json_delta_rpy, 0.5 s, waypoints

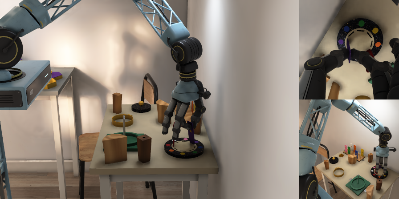R 723 14 896, 8 2 -100, -83 -56 -8, 0, tips 0 -11 174, 30 95 176, 0 10 177, -30 94 176. Camera 561 -1280 1462, 1 94 -34, 100 -1 -1

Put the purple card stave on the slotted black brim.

{"arm": {"position": {"x": 8.9, "y": 5.7, "z": -2.6}, "thumb": {"thumb_x": 0.0, "thumb_y": 4.5, "thumb_z": -1.5}, "index": {"index_x": 0.0, "index_y": -0.4, "index_z": 0.0}, "middle": {"middle_x": 0.0, "middle_y": -5.5, "middle_z": -1.5}, "ring": {"ring_x": 0.0, "ring_y": -0.2, "ring_z": 0.1}}}
